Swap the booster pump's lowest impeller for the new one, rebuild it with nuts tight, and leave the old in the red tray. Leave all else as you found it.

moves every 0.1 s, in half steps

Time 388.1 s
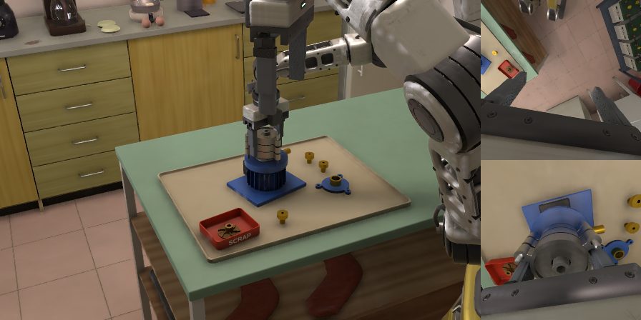C529 R512674572499600500580501559070e583605570 L512572422500600500463500407110e550552371

R500516500
R500516500
R501516498
R503516499
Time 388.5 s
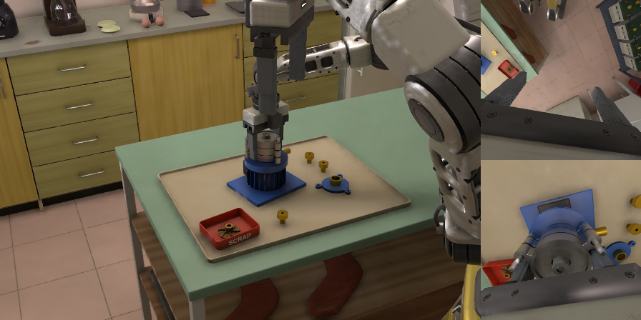C529 R512676572499600500581500559070e583606570 L513572422500600500463500407110e550552371

hold
hold
R500504500
R500500500501500498514
hold
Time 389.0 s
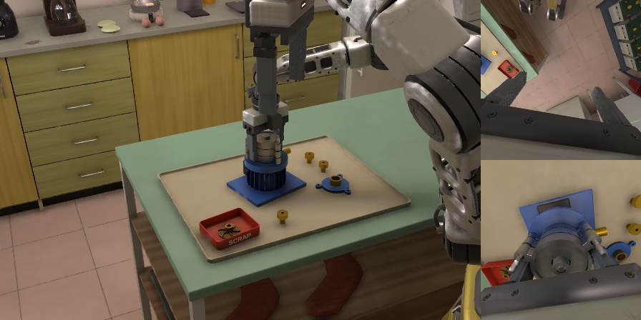C529 R512676572500600500581500559072e583607570 L512572422500600500463500407110e550552371

R500498500500500500500
hold
R502496501
R500484500
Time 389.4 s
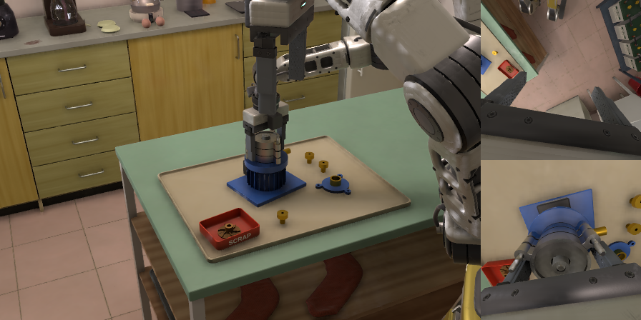C529 R512676572500600500580500559084e583606570 L512572422500600500463500407110e550552371

R500468500e503482499
R500446500e504470497
R500432500
R498438499
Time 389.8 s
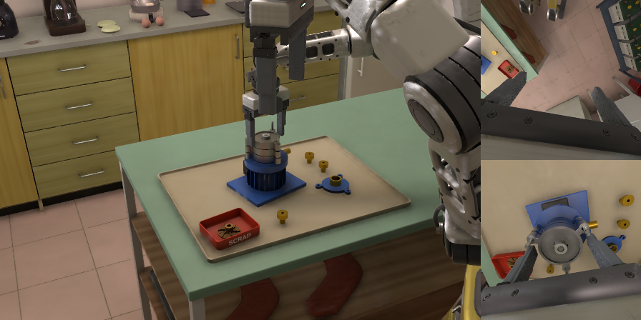C529 R512664572500600500580500559084e584601570 L512572422500600500463500407110e550552371

R498456499
R500476500
hold
hold
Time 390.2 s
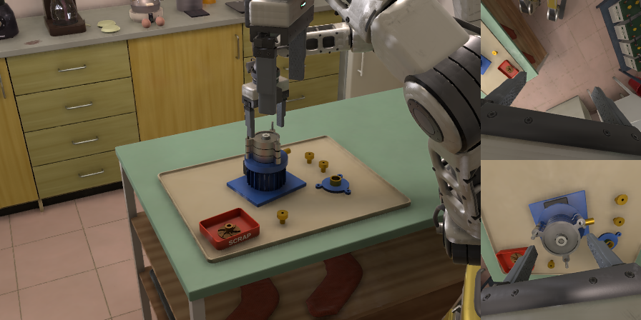C529 R512659572500600500580500559084e584599570 L512572422500600500463500407110e550552371

R500500500500500500460
R500500500500500500460
R500500500500500500460
R500500500500500500469
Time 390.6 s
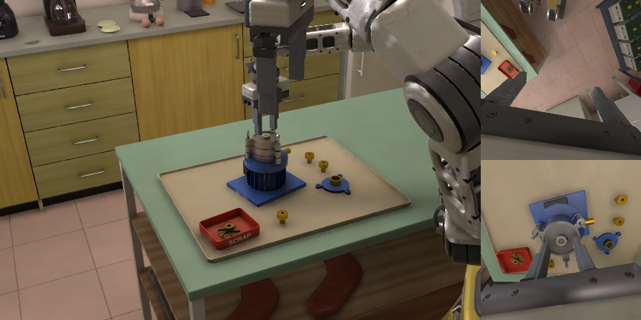C529 R512659572500600500580500559022e584599570 L512572422500600500463500407110e550552371

hold
hold
R500502500
R500510500
R500518500
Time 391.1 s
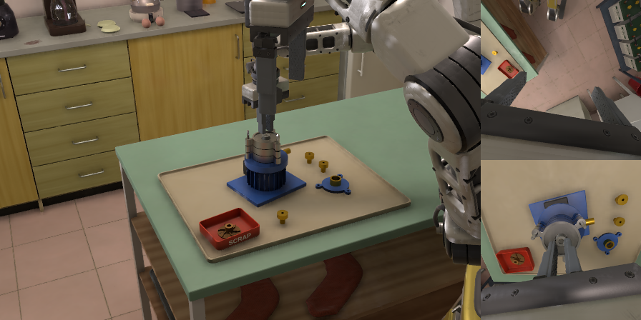C529 R512660572500600500580500559013e584599570 L512572422500600500463500407110e550552371

R502518501
R500516500
R500514500
R500516500
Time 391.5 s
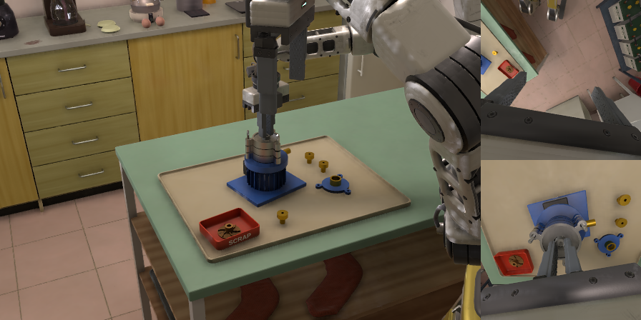C529 R512662572500600500581500559013e584600570 L513572422500600500463500407110e550552371

R500516500
R500514500
hold
hold
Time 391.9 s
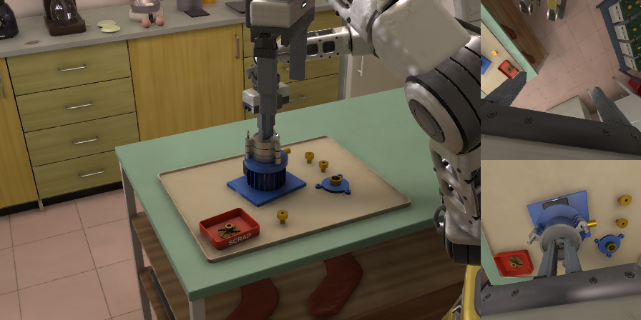C529 R512663572500600500581500559013e584601570 L513572422500600500463500407110e550552371

R500488500
R507466499
R536450497
R569454495
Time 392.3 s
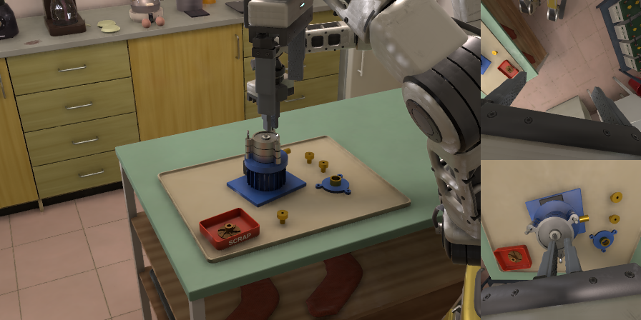C529 R515657572500600500580500559013e588598571 L512572422500600500463500407110e550552371

R591474495
R603492495
R609500493
R609506493498500499532e603518515
